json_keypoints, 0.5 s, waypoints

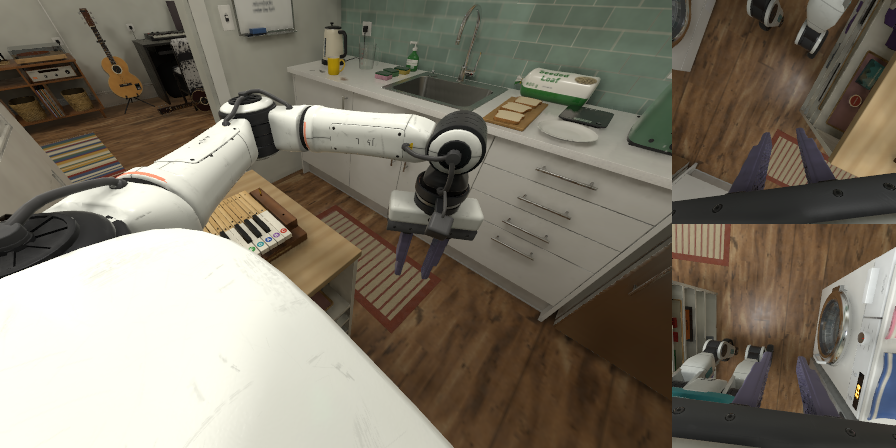R 311 -291 1074, 0 1 -100, -1 -100 -1, 40. L 424 174 949, 0 0 -100, -61 79 0, 39. Base. Head 48 44. Camera 126 60 1346, 48 54 -70, 75 -67 0
{"right": {"points": [311.0, -291.8, 1194.2, 311.6, -261.2, 1074.4, 311.2, -321.0, 1074.0]}, "left": {"points": [424.4, 174.1, 1068.8, 406.4, 197.6, 948.8, 442.6, 150.8, 948.8]}, "base": [0.0, 0.0, 0.000], "head": [0.842, 0.771]}

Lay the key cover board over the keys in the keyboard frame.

{"right": {"points": [310.8, -290.0, 1194.9, 311.2, -259.5, 1075.0, 310.9, -319.3, 1074.8]}, "left": {"points": [422.5, 175.9, 1069.1, 404.5, 199.2, 949.1, 440.7, 152.4, 949.2]}, "base": [0.3, -0.1, 0.222]}
